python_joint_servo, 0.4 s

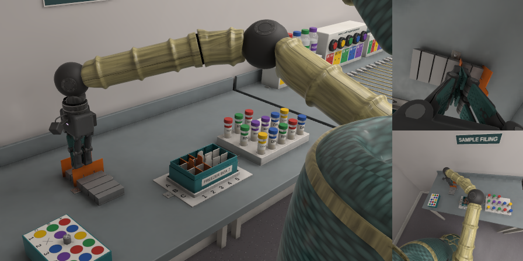R joints 109 -4 66 68 -62 -76 -39, 799 252 80, 0 0 -100, 97 23 0, 1. Torso joints 558. Base. Camera -213 491 669, 77 -46 -44, -50 -87 3
arm.servo_j([1.907, -0.066, 1.156, 1.179, -1.080, -1.326, -0.687])
arm.gripper.move(0.001)
torso.move(0.558)
base.move(0.000, 0.000, 0.000)

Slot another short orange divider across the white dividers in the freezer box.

arm.servo_j([1.950, -0.057, 1.195, 1.170, -1.060, -1.383, -0.686])
arm.gripper.move(0.000)
torso.move(0.559)
